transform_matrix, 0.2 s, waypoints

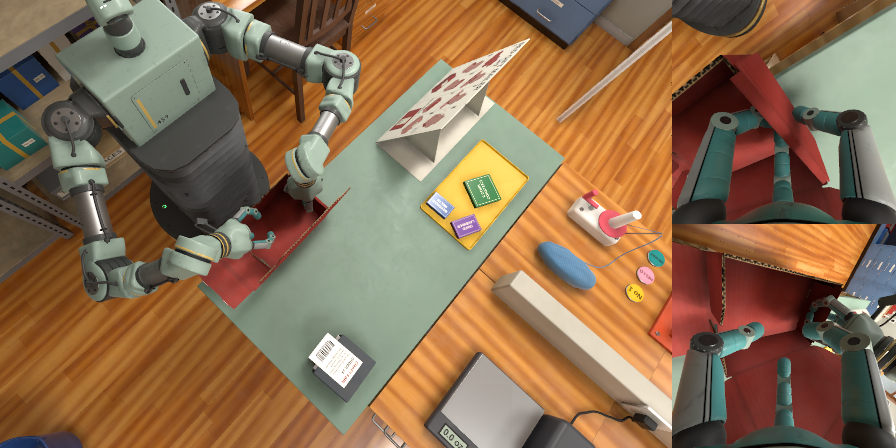R 500 -75 982, 1 65 -76, 24 74 63, 51, tips 0 -34 146, 29 16 147, -29 16 146. L 503 96 899, 0 3 -100, 0 100 3, 12, tips 0 19 142, 10 -7 137, -7 -8 138. Base. Camera 762 -199 1919, -13 28 -95, 73 68 10
right matrix: -0.970 0.245 0.007 0.500 0.191 0.739 0.646 -0.075 0.153 0.628 -0.763 0.982; gripper: 0.051; thumb: 0.000 -0.034 0.146; index: 0.029 0.016 0.147; middle: -0.029 0.016 0.146
left matrix: -1.000 0.000 0.003 0.503 0.000 0.999 0.033 0.096 -0.003 0.033 -0.999 0.899; gripper: 0.012; thumb: 0.000 0.019 0.142; index: 0.010 -0.007 0.137; middle: -0.007 -0.008 0.138
base: 0.000 0.000 0.000

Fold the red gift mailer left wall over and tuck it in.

right matrix: -0.901 0.434 -0.018 0.493 0.238 0.528 0.815 -0.129 0.363 0.730 -0.579 0.982; gripper: 0.050; thumb: 0.000 -0.033 0.147; index: 0.028 0.017 0.147
left matrix: -1.000 0.000 0.002 0.504 0.000 0.999 0.034 0.095 -0.002 0.034 -0.999 0.899; gripper: 0.013; thumb: 0.000 0.015 0.143; index: 0.017 -0.009 0.143; middle: -0.013 -0.007 0.143
